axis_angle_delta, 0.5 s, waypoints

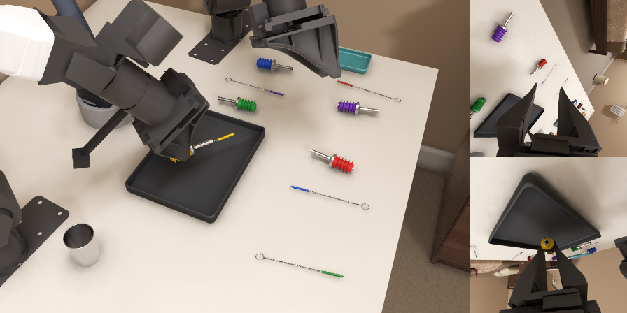R 188 -52 45, 32 50 -80, -85 53 -1, 19. L 344 117 145, 48 -34 -80, 55 -59 59, 42. Camera 509 -430 580, -34 57 -75, 86 50 -1

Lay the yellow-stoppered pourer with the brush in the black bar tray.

right position: 0.0 0.0 -0.7; gripper: 0.9
left position: 0.0 0.1 0.1; rotation: 0.69 0.48 0.54 2.0
